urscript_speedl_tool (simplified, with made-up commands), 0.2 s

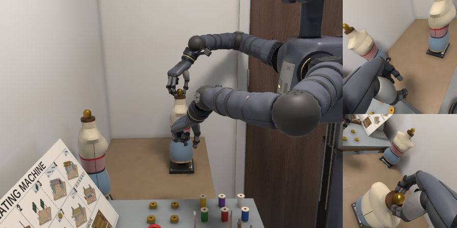R 24 326 1387, 0 100 1, -84 1 -54, 32, tips 15 23 124, 24 71 125, 6 70 125, -10 40 66, -21 39 59. L 48 418 1030, 15 97 21, 81 0 -59, 10, tips 14 -29 124, 15 -65 126, 6 -44 74, -10 -40 66, -21 -39 60. Base. Camera 680, -1 29 96, 100 3 0

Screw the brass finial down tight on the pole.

right: speedl(in_tool([0.000, -0.003, -0.002, 0.02, 0.00, -1.59]), a=5)
right: rq_move(170)
right: set_thumb([0.000, 0.000, 0.000])
right: set_index([0.000, 0.000, 0.000])
right: set_middle([0.000, 0.000, 0.000])
right: set_ring([0.000, 0.000, 0.000])
right: set_little([0.000, 0.000, 0.000])
left: speedl(in_tool([0.000, 0.000, 0.000, 0.00, 0.00, 0.00]), a=5)
left: rq_move(227)
left: set_thumb([0.000, 0.000, 0.000])
left: set_index([0.000, 0.000, 0.000])
left: set_middle([0.000, 0.000, 0.000])
left: set_ring([0.000, 0.000, 0.000])
left: set_little([0.000, 0.000, 0.000])
set_base([0.000, 0.000, 0.00])
